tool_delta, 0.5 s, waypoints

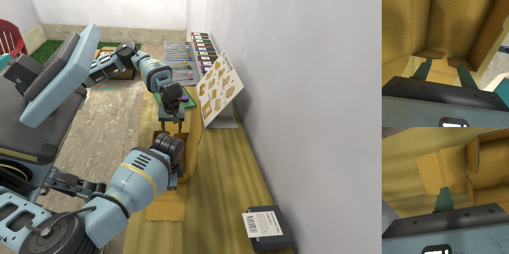R -27 638 369, 2 100 0, -6 0 100, 0. L -40 647 666, 2 100 0, -100 2 -5, 62. Base. Camera 1582, 5 68 73, 100 -7 0

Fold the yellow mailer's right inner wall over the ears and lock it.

R502403562504503489500 L499502511499500500501 B500500500
